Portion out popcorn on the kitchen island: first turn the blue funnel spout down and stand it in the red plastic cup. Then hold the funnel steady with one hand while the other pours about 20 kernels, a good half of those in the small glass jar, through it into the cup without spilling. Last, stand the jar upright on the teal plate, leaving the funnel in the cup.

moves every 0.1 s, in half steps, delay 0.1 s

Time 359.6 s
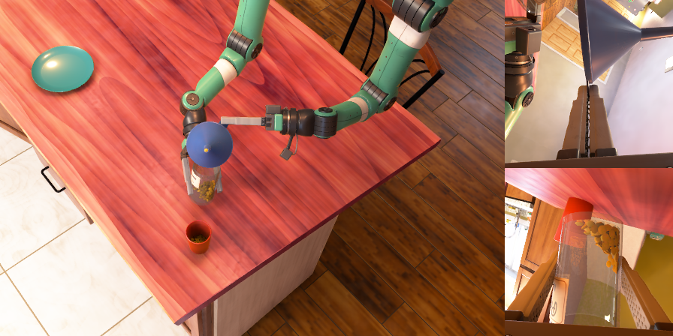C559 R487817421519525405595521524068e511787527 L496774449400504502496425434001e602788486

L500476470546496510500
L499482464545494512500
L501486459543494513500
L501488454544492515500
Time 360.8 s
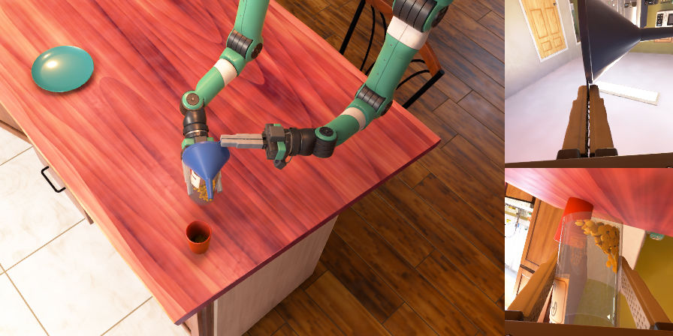C559 R487817421519525405595521524068e511787527 L496767428402485487513499401001e598787480

L501508454546494514500
L501510454546494514500
L502512456544494515500
L502514456544494515500
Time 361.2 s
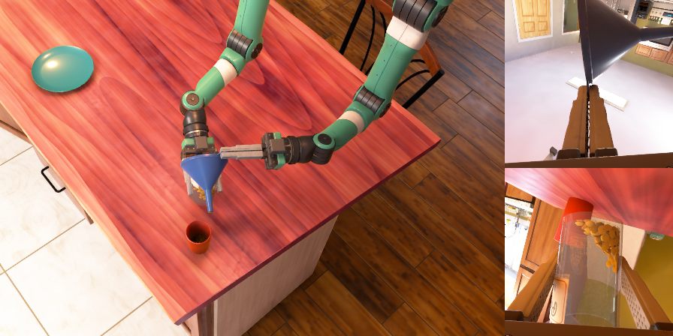C559 R487817421519525405595521524068e511787527 L496769420404481479516527405001e596787478

L502514456544494515500
L500516457546496514500
L502518456546496514500
L500520457546496514500
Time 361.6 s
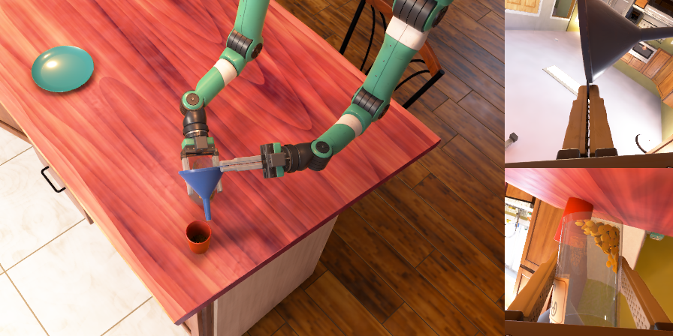C559 R487817421519525405595521524068e511787527 L497771413407480471515553417001e595786476

L502520456543494513500
L500522457543494513500
L502522456544494515500
L502524456545494517500
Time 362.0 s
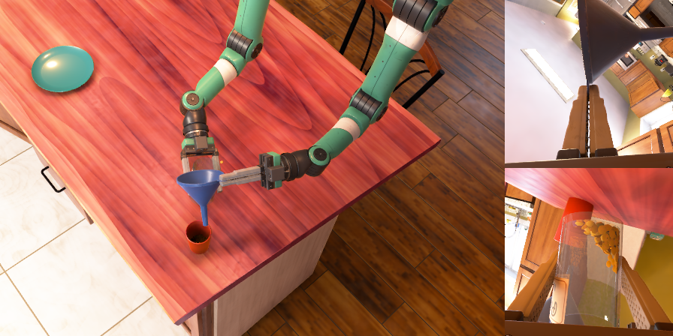C559 R487817421519525405595521524068e511787527 L497775405409481463511575435001e593786474

L503522455545494517500
L503524455544494515500
L503524455544494515500
L502526453545494512500
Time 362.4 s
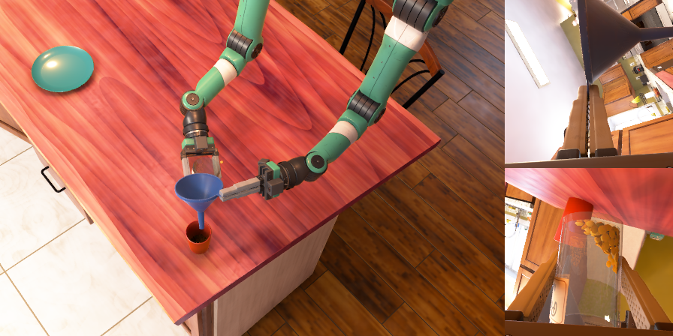C559 R487817421519525405595521524068e511787527 L497778398412483456505589455001e591785471

L501526452546494510500
L501530452543496504500
L499538455539498502500
L499552464531498499500
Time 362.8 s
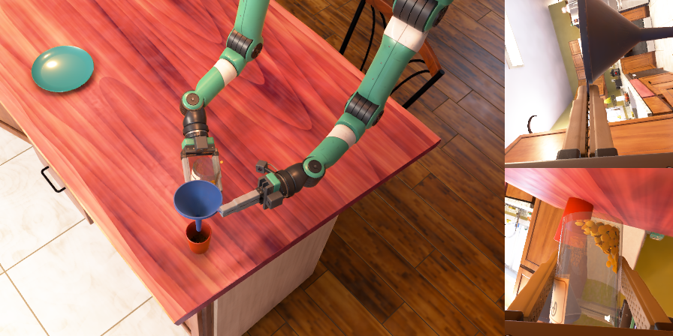C559 R487817421519525405595521524068e511787527 L498783389415491449500599484001e589783468

L498564476522500499500
L498572488512500498500
L500574496
L499566498
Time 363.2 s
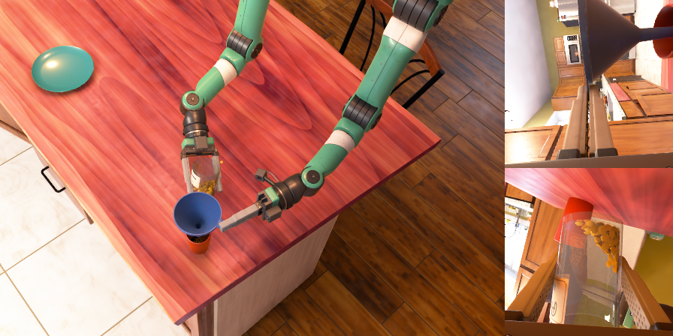C559 R487817421519525405595521524068e511787527 L497793384415499448500600499001e587781464

L500554500
L499538498
L499526498
L500518500
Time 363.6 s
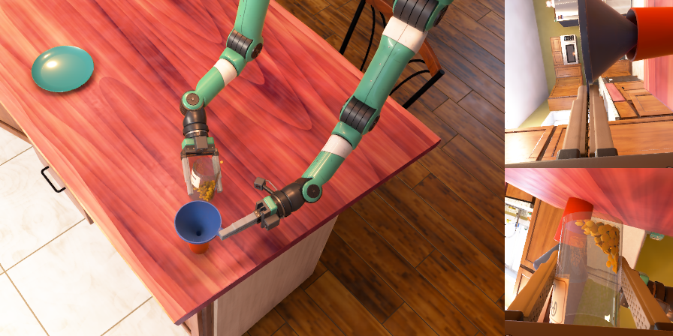C559 R487817421519525405595521524068e511787527 L497803384415500448500600500001e584779460

L500514500502500499523
hold
hold
hold
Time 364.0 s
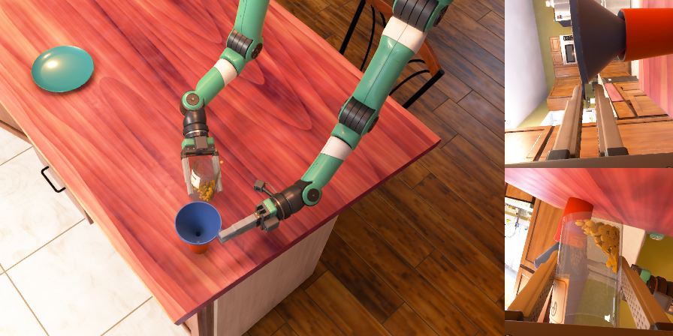C559 R487817421519525405595521524068e511787527 L497806384415500448500600500020e583778459

L500500500
hold
hold
hold
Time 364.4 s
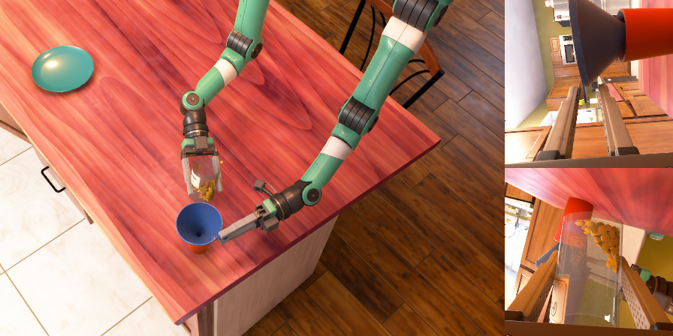C559 R487817421519525405595521524068e511787527 L497806384415500448500600500024e583778459

hold
L504500500
L513500500
L530500500
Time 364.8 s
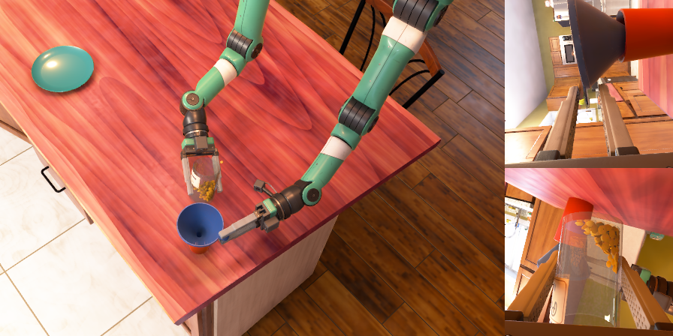C559 R487817421519525405595521524068e511787527 L497806384415500448500600500024e583778459

L546500498
L558500498
L563500498
L552500500
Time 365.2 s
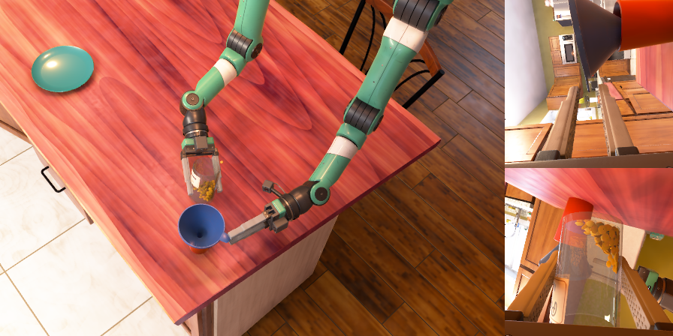C559 R487817421519525405595521524068e511787527 L503806384415501448500600500024e588781462

L538500500
L522500499
hold
hold
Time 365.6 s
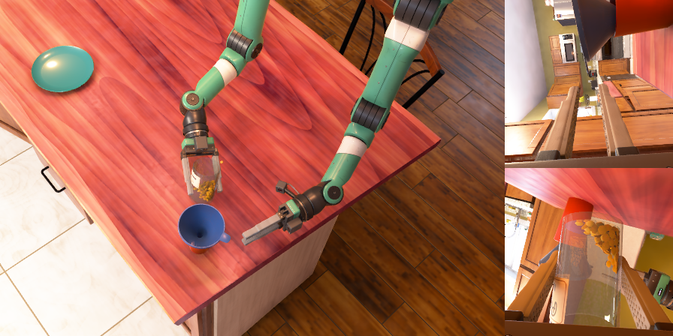C559 R487817421519525405595521524068e511787527 L512806384415500448500600500024e593783465

hold
hold
hold
hold
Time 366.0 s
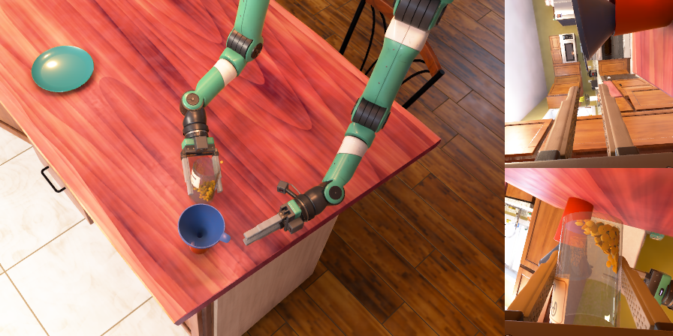C559 R487817421519525405595521524068e511787527 L512806384415500448500600500024e593783465

hold
hold
R500492500e500492500 L500492500e500492500
R500478500e500478500 L500478500e500478500
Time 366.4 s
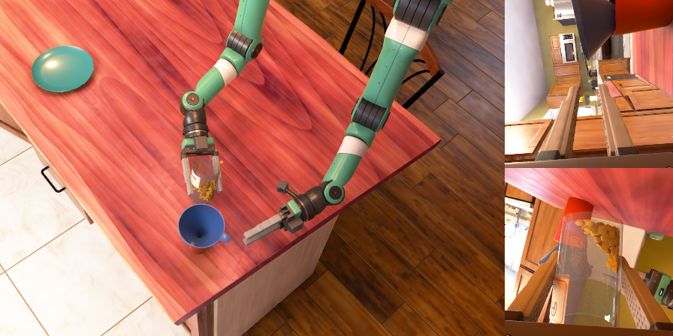C559 R487817421519525405595521524068e511787527 L512806384415500448500600500024e593783465

R500460500e500460500 L500458500e500462500
R500444500e500450500 L500444500e501452502
R500434500e501446502 L500434500e503448505
R500436500e501446502 L500438500e502448504
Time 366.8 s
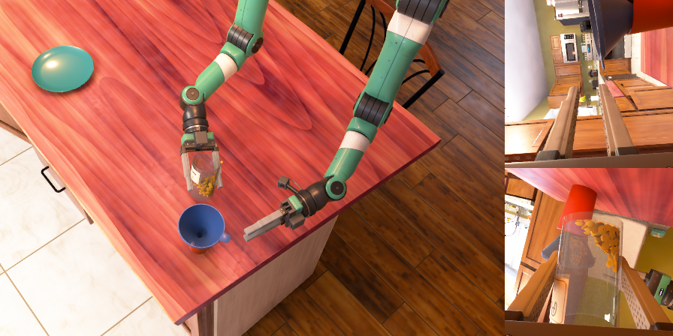C559 R487810421519525405595521524068e511782527 L512799384415500448500600500024e593778465

R500444500e500448500 L500444500e500448500
R500448500499500498500e499448498 L500448500e499448498
R500456500e499448498 L500456500e497446495
R499470498e498458496 L500470500e496454493
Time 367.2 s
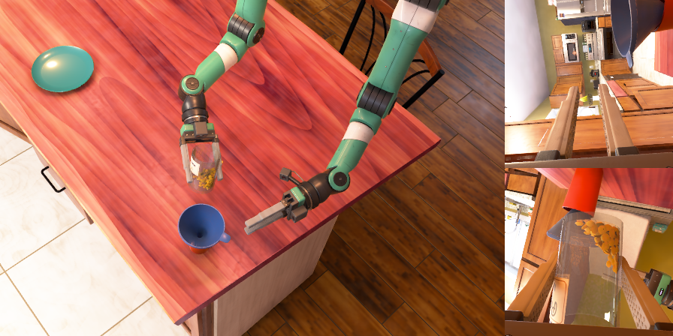C559 R487801421519525405595520524068e511773527 L512790384415500448500600500024e593769466

hold
hold
hold
hold
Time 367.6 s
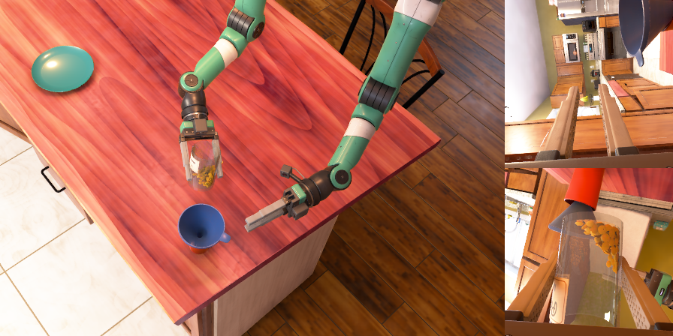C559 R487798421519525405595520524068e510767526 L512786384415500448500600500024e593763465

hold
hold
hold
hold
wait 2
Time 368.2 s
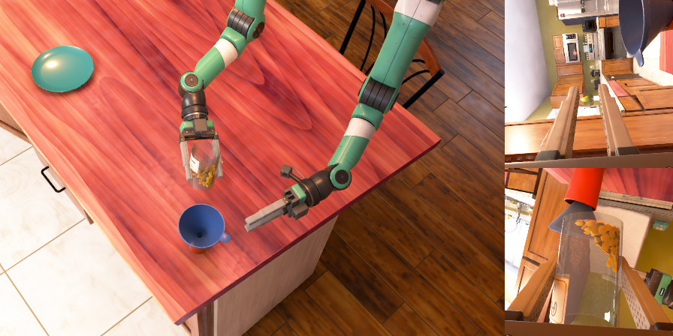C559 R487798421519525405595520524068e510767526 L512786384415500448500600500024e593763465

R496502502502502499500 L497502504498502496500
R491508505504502498500 L494508510494504494500
R482518509507504496500 L487516523491510487500
R474528514508506494500 L482524534487514480500
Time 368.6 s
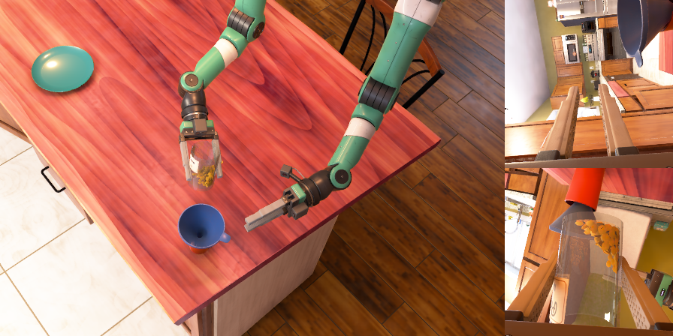C559 R487798421519525405595520524068e510767526 L512786384415501448501600500024e593763465

R466538518510510493500 L478532544483518473500
R461544521511512492500 L474538550481520469500
R457546521511512492500 L475542554480522467500
R454546520514512492500 L474542557480524467500
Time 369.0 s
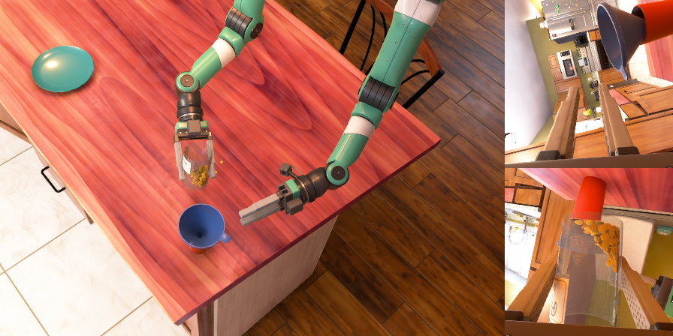C559 R481804424515530406597514520068e509767526 L509792391411509456515598489024e593763466

R453544523512512493500 L474542557480526467500
R453544523514514492500 L474542557480526467500
R454544524512514493500 L477542555480524467500
R452544525512514493500 L478544557480524467500
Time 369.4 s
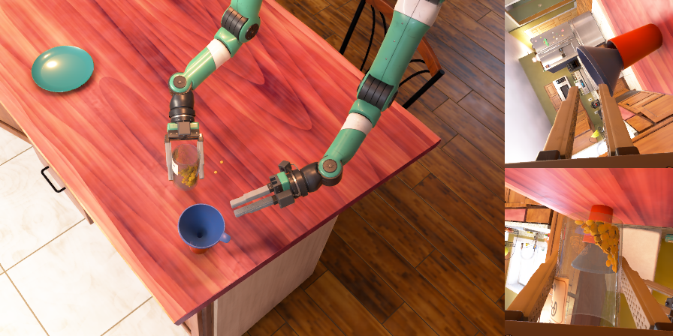C559 R473812428510536407599508514068e506767525 L504799401408523468532591474024e593764468

R453544527512514493500 L480544556480524467500
R453540527512514493500 L482544555479526468500
R457536525512512493500 L483544552479526468500
R463532524511510494500 L484544554479526468500
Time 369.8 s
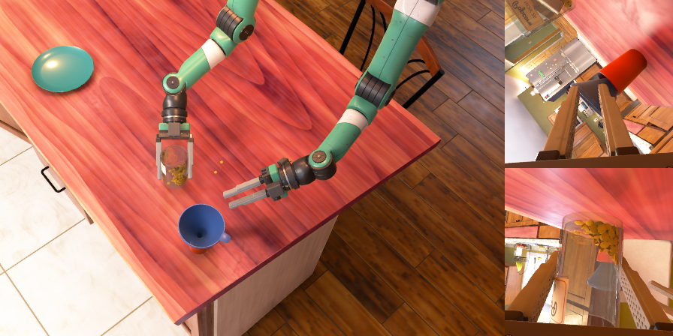C559 R466819431505542409600504507068e503766524 L501806410410535476542581460024e592764470

R471524518509508495500 L483542552480526467500
R482516512505506497500 L484540551480526467500
R490508507 L486540550480524467500
L486540550479524468500
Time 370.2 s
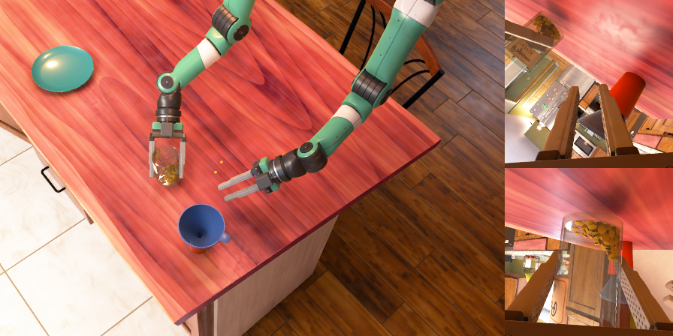C559 R460824435501547412600500501068e500765523 L498813419415550485549566443024e590764471

R498500501 L487540552479524468500
L488538550479526468500
L490536549479526468500
L490536549478526467500
